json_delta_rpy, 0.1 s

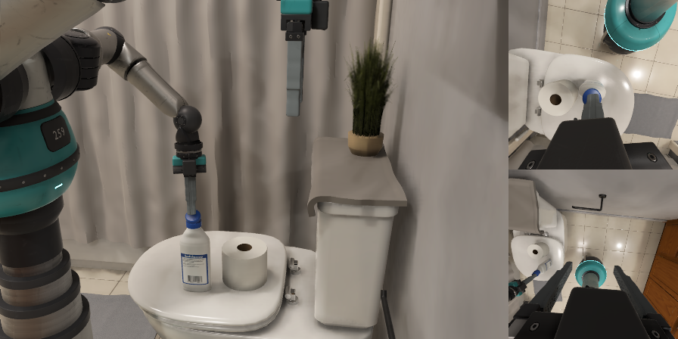R 447 14 605, 0 0 -100, 0 -100 0, 80. L 176 390 240, 3 -14 -99, -96 -27 1, 0. Camera 478 -643 742, -13 93 -35, 99 14 0

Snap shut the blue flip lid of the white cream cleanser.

{"left": {"position": {"x": -0.1, "y": 2.1, "z": -2.8}, "grip": 0.01}}
